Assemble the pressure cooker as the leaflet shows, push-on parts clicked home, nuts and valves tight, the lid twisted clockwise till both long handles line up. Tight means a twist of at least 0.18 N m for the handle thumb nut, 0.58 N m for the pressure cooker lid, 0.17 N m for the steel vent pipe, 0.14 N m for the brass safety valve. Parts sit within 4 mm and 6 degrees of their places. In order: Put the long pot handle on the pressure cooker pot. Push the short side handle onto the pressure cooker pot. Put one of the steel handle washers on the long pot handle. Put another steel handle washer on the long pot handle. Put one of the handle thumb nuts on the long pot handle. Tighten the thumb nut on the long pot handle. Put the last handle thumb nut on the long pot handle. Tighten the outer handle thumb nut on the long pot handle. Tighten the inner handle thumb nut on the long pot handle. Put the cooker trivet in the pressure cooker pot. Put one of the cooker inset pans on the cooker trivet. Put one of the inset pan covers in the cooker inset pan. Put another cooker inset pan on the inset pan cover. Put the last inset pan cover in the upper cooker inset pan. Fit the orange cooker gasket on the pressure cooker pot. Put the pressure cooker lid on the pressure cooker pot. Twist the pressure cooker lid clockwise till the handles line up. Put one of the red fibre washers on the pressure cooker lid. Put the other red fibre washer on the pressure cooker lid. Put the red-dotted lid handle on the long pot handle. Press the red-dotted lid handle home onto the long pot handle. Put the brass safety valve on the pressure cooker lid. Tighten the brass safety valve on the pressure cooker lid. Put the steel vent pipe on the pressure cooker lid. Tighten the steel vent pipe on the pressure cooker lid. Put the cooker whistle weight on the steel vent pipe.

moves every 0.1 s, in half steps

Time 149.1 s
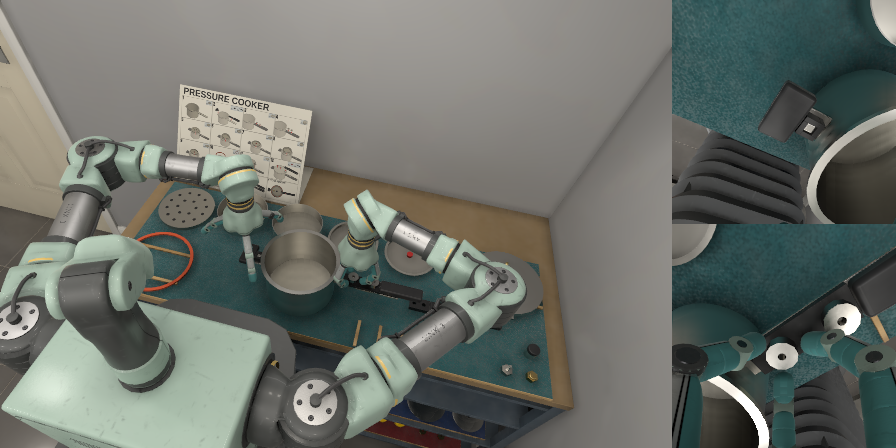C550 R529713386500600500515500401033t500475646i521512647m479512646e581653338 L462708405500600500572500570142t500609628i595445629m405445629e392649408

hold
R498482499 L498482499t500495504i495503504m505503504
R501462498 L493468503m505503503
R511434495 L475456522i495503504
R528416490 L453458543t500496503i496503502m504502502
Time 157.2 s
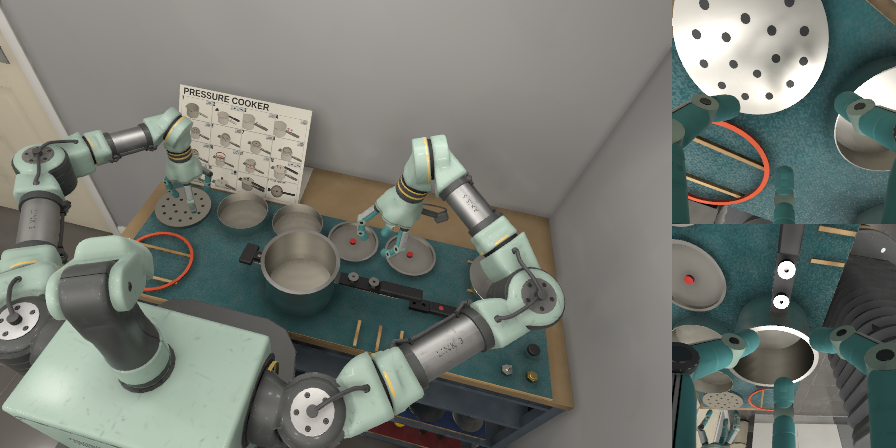C550 R539675386476597499442485420046t500469646i527516647m474515646e586639327 L417717452499600499568501573079t500551646i540477647m460477647e368651403

Lt500495500i496502500m504502500
Lt500495500i496502500m504502500
Lt500495500i496503500m504502500
Lt500495500i496503500m504502500
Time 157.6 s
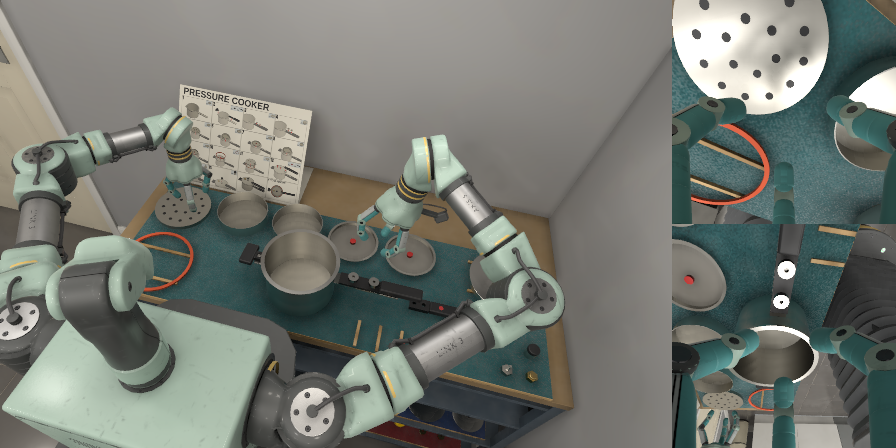C550 R539675386476597499442485420046t500469646i527516647m474515646e586639327 L417717452499600499568501573068t500545647i535480647m465479647e368651403

Lt500495500i496503500m504502500
Lt500495500i495502500m504503500
Lt500495500i495502500m504503500
Lt500495500i495502500m504503500
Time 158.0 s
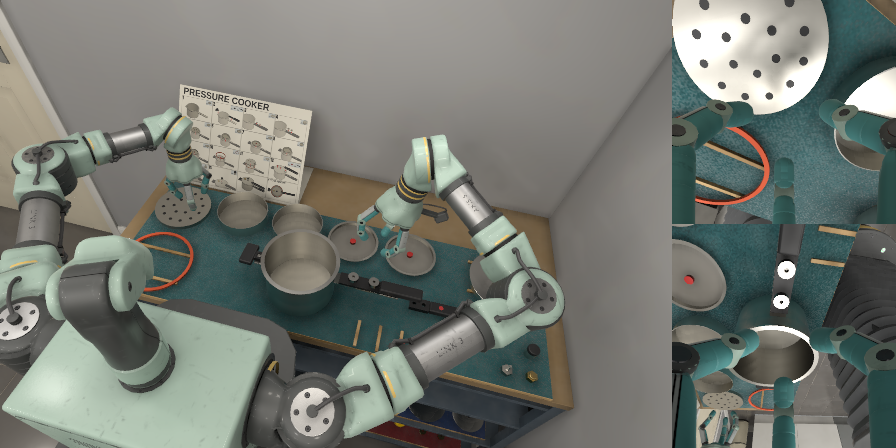C550 R539675386476597499442485420046t500469646i527516647m474515646e586639327 L417717452499600499568501573057t500539647i530482647m469482647e368651403

Lt500495500i496503500m504502500
Lt500495500i496503500m504502500
Lt500495500i496503500m504502500
Lt500495500i496502500m504502500
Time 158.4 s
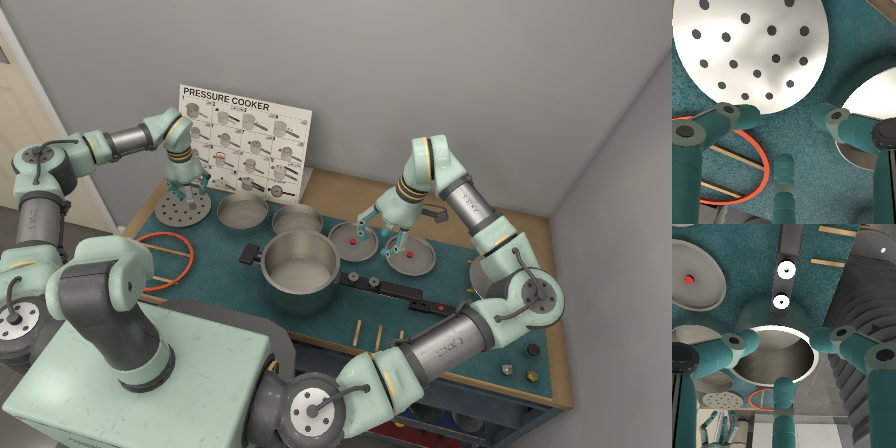C550 R539675386476597499442485420046t500469646i527516647m474515646e586639327 L417717452499600499568501573045t500532647i525486647m474485647e368651403

Lt500495500i496502500m504502500
Lt500495500i496502500m504502500
Lt500495500i496502500m504502500
Lt500495500i496502500m504502500
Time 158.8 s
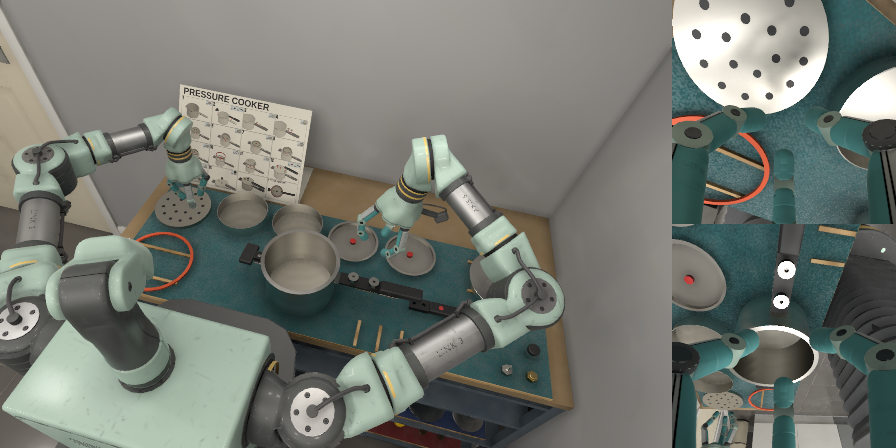C550 R539675386476597499442485420046t500469646i527516647m474515646e586639327 L417717452499600499568501573035t500526646i521488647m478487647e368651403

Lt500495500i496503500m504502500
Lt500495500i496503500m504503500
Lt500495500i496503500m504503500
Lt500495500i495502500m504503500
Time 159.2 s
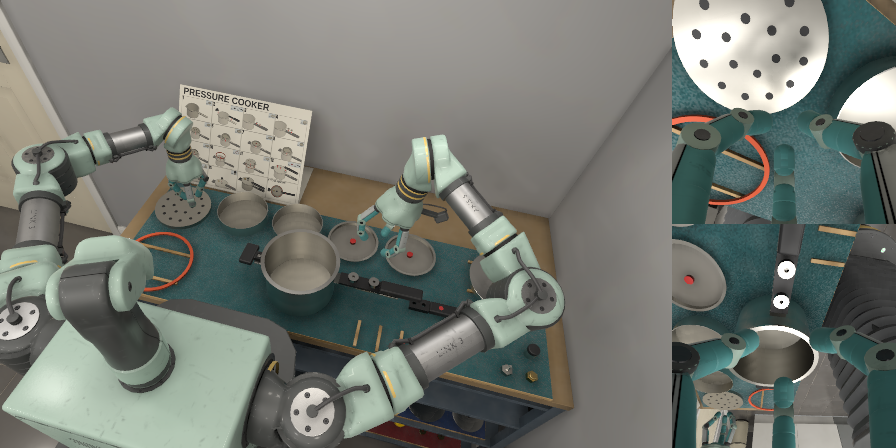C550 R539675386476597499442485420046t500469646i527516647m474515646e586639327 L417717452499600499568501573023t500520646i516491647m483490647e368651403

Lt500495500i495502500m505502500
Lt500495500i495502500m505502500
Lt500495500i495503500m505502500
Lt500495500i495503500m505503500
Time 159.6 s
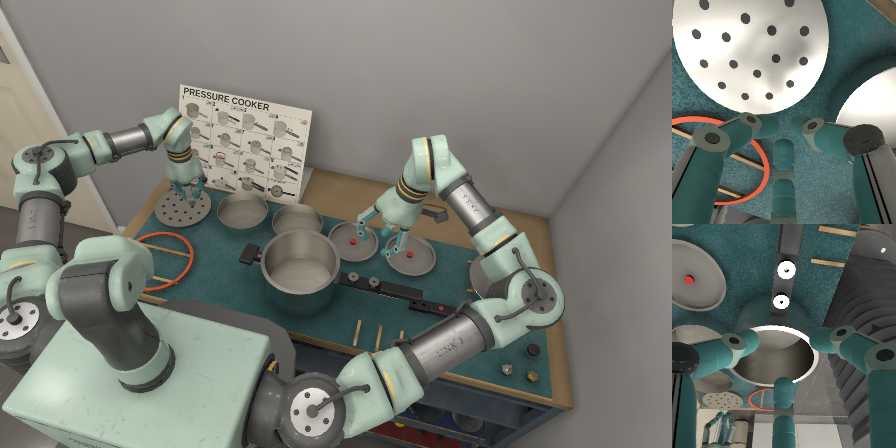C550 R539675386476597499442485420046t500469646i527516647m474515646e586639327 L417717452499600499568501573011t500514647i511494647m488493647e368651403

Lt500495500i495503500m505503500
Lt500495500i495503500m505503500
Lt500495500i495503500m505503500
Lt500509500i509495499m492496499
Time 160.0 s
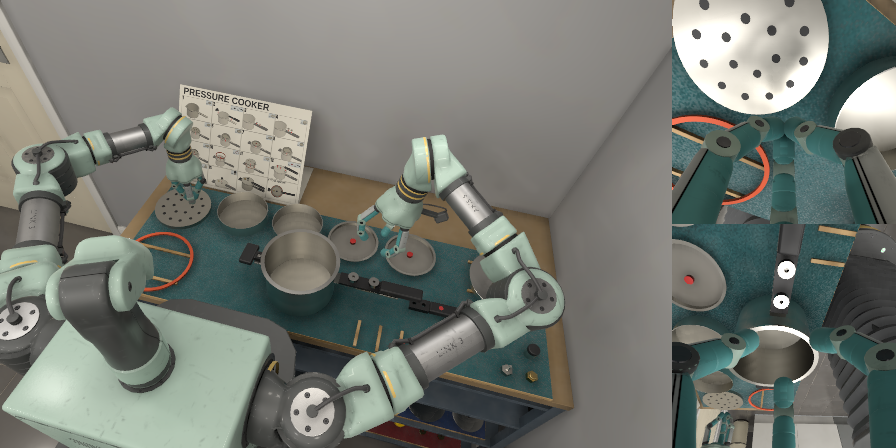C550 R539675386476597499442485420046t500469646i527516647m474515646e586639327 L417717452499600499568501573001t500509647i507496648m492495648e368651403

Lt500517500i514492500m488493499
Lt500525500i525486500m478487500
Lt500523500i525486500m476486500
Lt500523500i525485499m474485500
